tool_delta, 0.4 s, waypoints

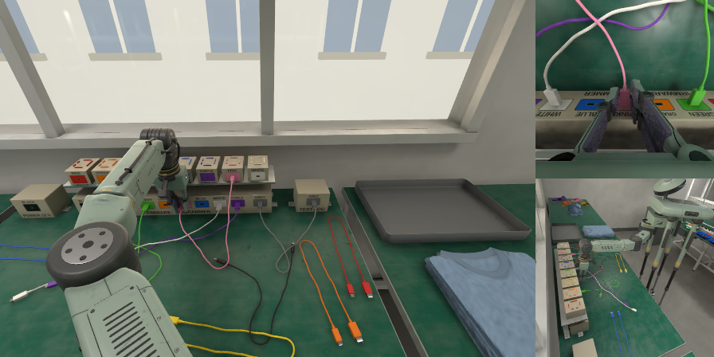R -280 505 626, 0 99 15, -100 0 -3, 19. Base. Camera 567, 0 54 84, 100 0 0

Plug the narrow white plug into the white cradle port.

R501499500500500500508 B500500500
